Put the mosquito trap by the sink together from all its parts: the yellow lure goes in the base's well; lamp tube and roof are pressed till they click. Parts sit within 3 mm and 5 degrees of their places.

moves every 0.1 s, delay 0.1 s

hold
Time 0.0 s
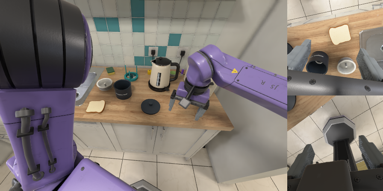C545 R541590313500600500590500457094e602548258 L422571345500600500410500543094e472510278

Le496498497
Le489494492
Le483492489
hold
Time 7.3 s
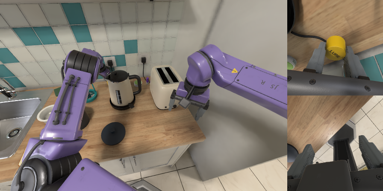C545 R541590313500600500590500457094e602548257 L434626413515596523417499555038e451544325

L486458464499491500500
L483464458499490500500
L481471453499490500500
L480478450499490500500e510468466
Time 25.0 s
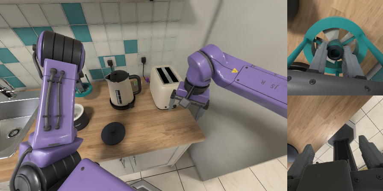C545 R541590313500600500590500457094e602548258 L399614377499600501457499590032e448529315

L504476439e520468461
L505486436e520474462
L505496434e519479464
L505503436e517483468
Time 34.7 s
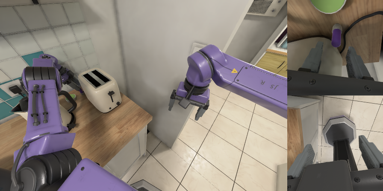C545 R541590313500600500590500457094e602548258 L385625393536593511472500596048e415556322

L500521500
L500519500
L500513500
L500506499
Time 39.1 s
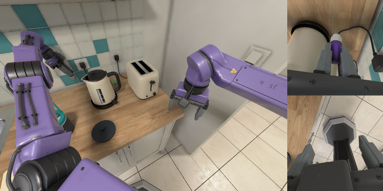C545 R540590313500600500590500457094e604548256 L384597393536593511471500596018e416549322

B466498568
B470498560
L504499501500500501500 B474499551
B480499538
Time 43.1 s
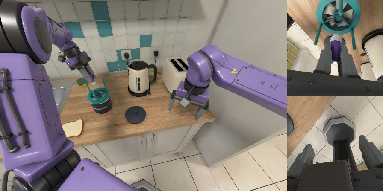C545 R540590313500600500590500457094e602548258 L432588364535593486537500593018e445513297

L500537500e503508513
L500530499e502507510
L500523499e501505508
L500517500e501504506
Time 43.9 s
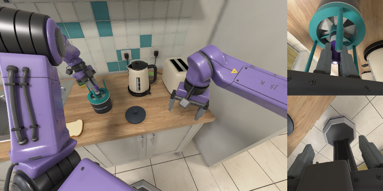C545 R540590313500600500590500457094e602548258 L432604364535593486537500593018e447517304

hold
L501505500
L502508499
L502511499
L502514499
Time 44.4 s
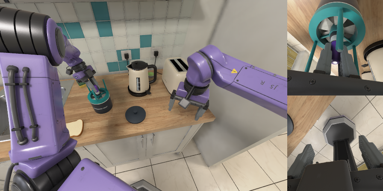C545 R540590313500600500590500457094e602548258 L432604364535593487537499593018e446517304

L502515499
L502515500
hold
L502514500
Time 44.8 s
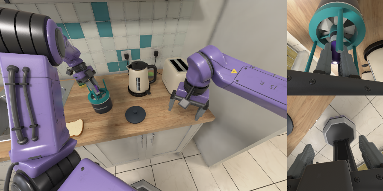C545 R540590313500600500590500457094e602548259 L432605364535593487537499593018e446518305

L501510500
L500505500
L500501501
L500497501
hold
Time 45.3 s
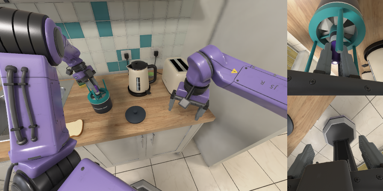C545 R540590313500600500590500457094e602548258 L432604364535593486537500593018e446517304

L500496500
hold
hold
hold
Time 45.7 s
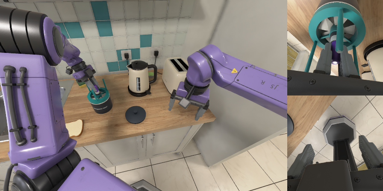C545 R541590313500600500590500457094e602548258 L432604363535593486537500593018e446517303

hold
L500502500
L500504500
hold
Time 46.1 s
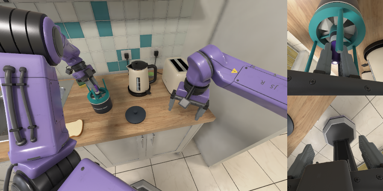C545 R540590313500600500590500457094e602548258 L432604363535593486537500593018e446517303

hold
hold
hold
L500501500500500500526
hold
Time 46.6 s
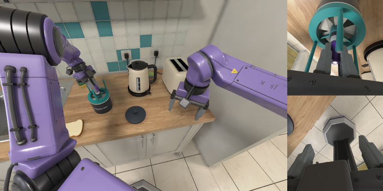C545 R540590313500600500590500457094e602548258 L432604364535593486537500593018e446517303

hold
hold
L500492500e503499498
L500477499e503495493
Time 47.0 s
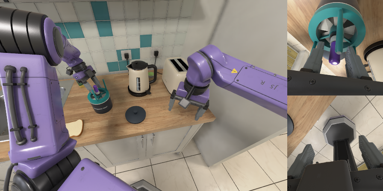C545 R540590313500600500590500457094e602548258 L432605364535593486537500593044e446517303

L503461499e503490486
L509451497e503487480
L515451495501504500500e505487479
L521458493502510501500
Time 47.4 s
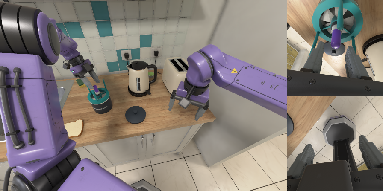C545 R541590313500600500590500457094e602548258 L433593363535593486537500593044e447514299

L526468492503516502500
L530476491504520502500
L533482490505522502500
L535487489505523502500
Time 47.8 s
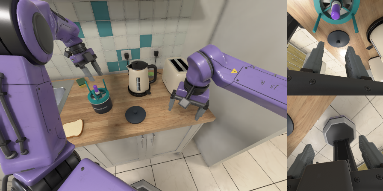C545 R540590313500600500590500457094e602548258 L442580361530594485552497585044e451510292

L537495489505522501500e520496484
L536504489505522501500
L535513489505522502500
L532520491506522502500
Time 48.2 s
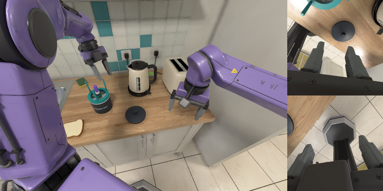C545 R540590313500600500590500457094e602548258 L454578357524596483574493567044e458508286

L529525492506522502500
L526529492505522502500e519503495
L524531492505523502500e519504496
L522533493505522502500e518504497
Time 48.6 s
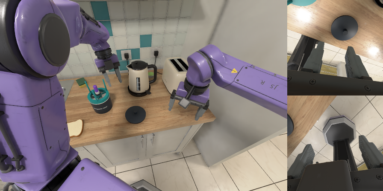C545 R540590313500600500590500457094e602548258 L465586354516597484590492544044e464509282

L520534494506522501500e511503499
L518535495506522501500e500500502
L518535495506522502500e491499505
L518535495506522502500e491500507
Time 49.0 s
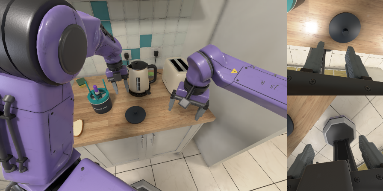C545 R540590313500600500590500457094e602548258 L473599352510599487598492517044e469510282

L518535495506522502500e490501509
L518536495505522502500e489502513
L518535495505522502500e487503516
L518536495506522501500e488504519
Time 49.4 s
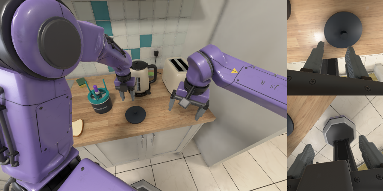C545 R540590313500600500590500457094e602548258 L479611350504600492599495488044e465510285

L517534495506522501500e490505519
L517533495505520501500e494507519
L513525496504516501500e497507514
L508514498e499505508
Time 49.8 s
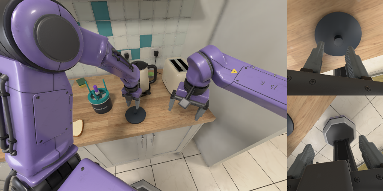C545 R540590313500600500590500457094e602548258 L486624348501600498592498462044e462512292

Le499501502
hold
hold
hold
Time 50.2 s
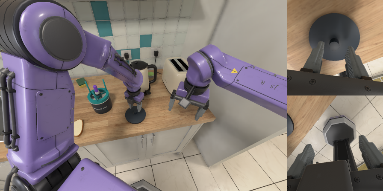C545 R540590313500600500590500457094e602548258 L488628348500600500589500455044e462513294

L499507499e497502505
L498514498501500500500e494505511
L498519498e492507515
L498518499e492508515
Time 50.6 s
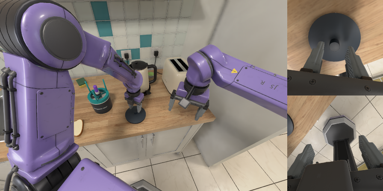C545 R540590313500600500590500457094e602548258 L487630347500600500589500455044e461514296

L499517499e494508514
L500514500e496507512
L500509500
L500504500
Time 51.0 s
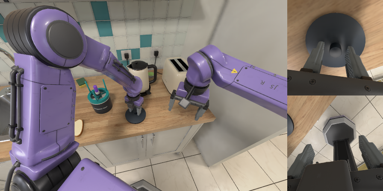C545 R540590313500600500590500457094e602548258 L487636347500600500589500455044e458517301

hold
hold
hold
L500500500500500500460
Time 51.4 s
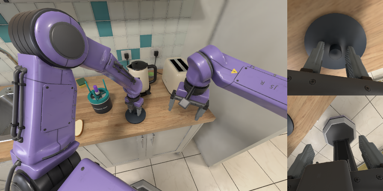C545 R540590313500600500590500457094e602548258 L487637347500600500589500455044e458517302

L500500500500500500460
L500500500500500500461
hold
L500492500
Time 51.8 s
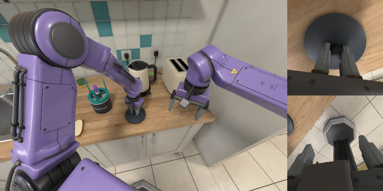C545 R540590313500600500590500457094e602548258 L487637347500600500589500455023e458517302

L500479500e488492490
L498462500
L495448501
L491440502499496501500
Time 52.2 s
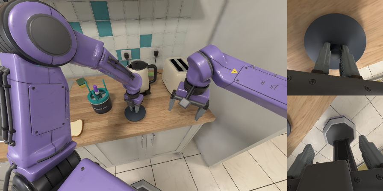C545 R540590313500600500590500457094e602548257 L486629347500600501589500455023e455515298

L488437504499490501500
L486443504499486501500e488486470
L486453504500486500500e493489474
L487462503499487500500e516490472
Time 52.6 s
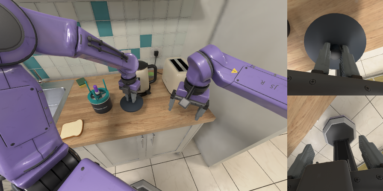C545 R540590313500600500590500457094e602548258 L482607348500600500594500466023e447509288

L487466503499488501500e553494464
L484460506500486501500e572500460
L480452508501483500500e562505466
L473447510501481499500e534505481
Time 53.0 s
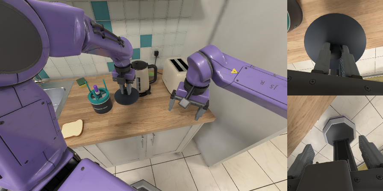C545 R540590313500600500590500457094e602548258 L477594350499600499598501482023e461506276

L463450512500480499500e510502494
L453460514500480500500e494499505
L446470516500479501500e486498512
L443481517500479501500e483499518
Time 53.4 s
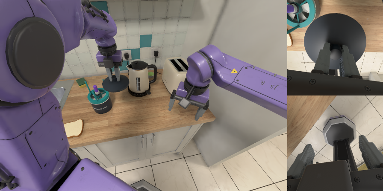C545 R541590313500600500590500457094e602548258 L463577354500600500600500506023e468507271

L441490518500479500500e481500522
L440500518500480500500e481502525
L441508518500480501500e481504527
L452517514500482501500e486505524
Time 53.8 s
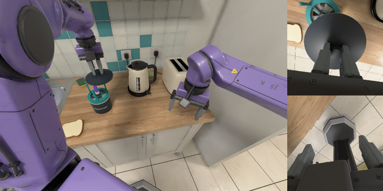C545 R540590313500600500590500457094e602548258 L442574361501600500595499532023e461507279

L467523510500485501500e492505519
L484520505500491501500e498504512
hold
hold
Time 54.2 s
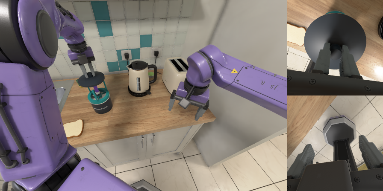C545 R541590313500600500590500457094e602548257 L431580364500600499588500547023e458509286

L500500499
hold
hold
hold
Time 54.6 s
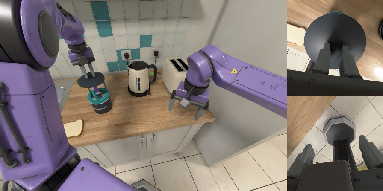C545 R541590313500600500590500457094e602548258 L431581364500600500588501547023e458509286

L501507500501500499500
L501514500
L500517500
L500514500
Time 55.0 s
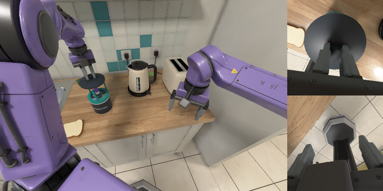C545 R540590313500600500590500457094e602548258 L431584364500600500588500547023e457509287

L500511500
L501509500
L501506500
hold
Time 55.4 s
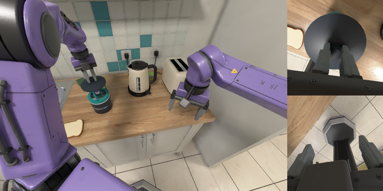C545 R540590313500600500590500457094e602548258 L431588364500600500588500547023e457509288

L500502500500500500500
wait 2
L500505500
L500508500
L500512500
L500515500
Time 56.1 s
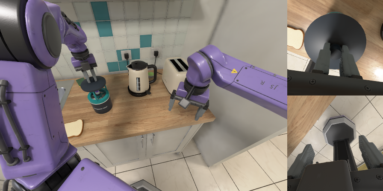C545 R540590313500600500590500457094e602548258 L431588364500600501588500547023e457509288

L500516500e504503504
L500516500
L500516501
L500515500
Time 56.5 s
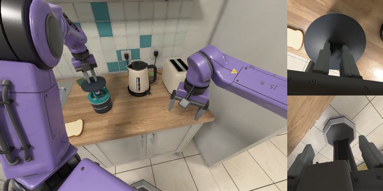C545 R540590313500600500590500457094e602548259 L430588365499600502588500547023e458510289

L500510500
L500505500
L500501500
L500497500
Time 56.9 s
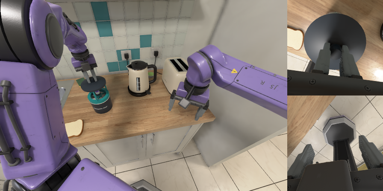C545 R540590313500600500590500457094e602548258 L431588364499600502588500547023e458509288

hold
L500497500
hold
hold
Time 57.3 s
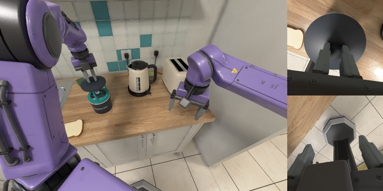C545 R541590313500600500590500457094e602548257 L431587364500600500588500547023e458509287

hold
hold
L500501500
L500503500
L500503499
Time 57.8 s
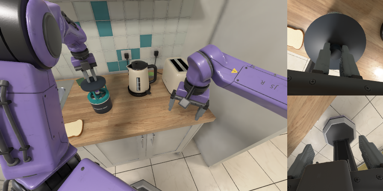C545 R540590313500600500590500457094e602548258 L431588364500600500588500547023e458509287

hold
hold
hold
L500501500499500499527
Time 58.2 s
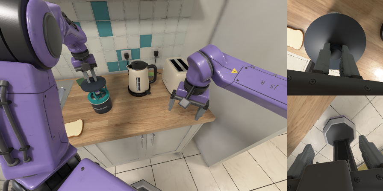C545 R540590313500600500590500457094e602548258 L431588364500600501588500547023e458509288

hold
L500501500
hold
L500497500
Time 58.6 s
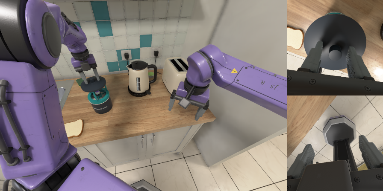C545 R541590313500600500590500457094e602548258 L431588364501600501588499547050e457509288

L500485500
L503471500e502497492
L515462499
L530461499
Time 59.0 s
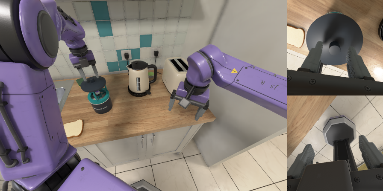C545 R541590313500600500590500457094e602548258 L431582364500600501588499547050e457509286

L546473498
L556487498e524502489
L552497499
L541500499
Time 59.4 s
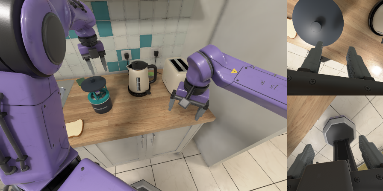C545 R540590313500600500590500457094e602548258 L447573364500600501588500547050e463508282

L524501500
hold
hold
hold
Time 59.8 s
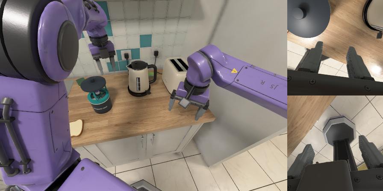C545 R540590313500600500590500457094e602548258 L456573364500600501588500547050e467509281

hold
hold
hold
hold
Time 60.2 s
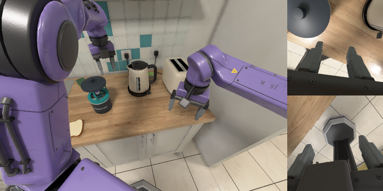C545 R540590313500600500590500457094e602548258 L456573364500600500588499547050e467509281

hold
hold
hold
hold
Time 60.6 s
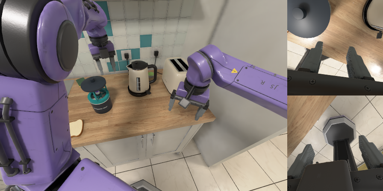C545 R540590313500600500590500457094e602548258 L456573364501600500588499547050e467509281

hold
hold
hold
hold
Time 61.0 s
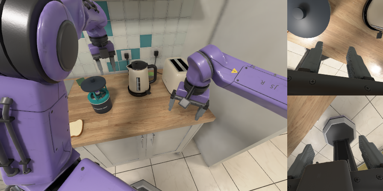C545 R540590313500600500590500457094e602548258 L456573364501600500588499547050e467509281

done
